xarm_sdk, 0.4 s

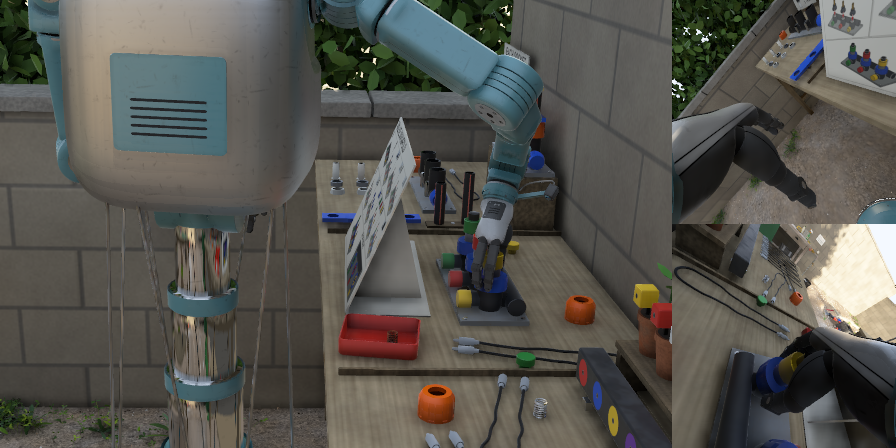R 97 -511 71, 0 0 -100, -94 34 0, 57, tips 16 11 124, 22 83 126, 4 82 126. L 282 -35 94, 0 0 -100, -100 0 0, 96, tips 15 12 123, 21 -106 124, 4 -106 125. Base. Camera -1495 -416 670, 94 11 -31, 13 -99 2
right.set_servo_cartesian([97.3, -510.5, 71.0, -180.0, 0.1, -110.0])
right.set_gripper_position(501)
right.move_thumb(15.7, 10.7, 124.5)
right.move_index(21.7, 82.9, 125.6)
right.move_middle(3.5, 81.7, 125.7)
left.set_servo_cartesian([281.7, -35.2, 94.3, -180.0, 0.0, -90.0])
left.set_gripper_position(850)
left.move_thumb(15.1, 11.9, 123.1)
left.move_index(21.2, -105.6, 124.3)
left.move_middle(4.1, -106.2, 125.3)
base.move(0.0, 0.0, 0.0)

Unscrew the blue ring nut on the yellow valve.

right.set_servo_cartesian([96.3, -510.3, 71.1, -180.0, 0.1, -117.6])
right.set_gripper_position(579)
right.move_thumb(15.2, 6.8, 124.5)
right.move_index(21.2, 86.8, 125.6)
right.move_middle(3.5, 86.4, 125.7)
left.set_servo_cartesian([281.9, -35.1, 94.4, -180.0, 0.0, -90.0])
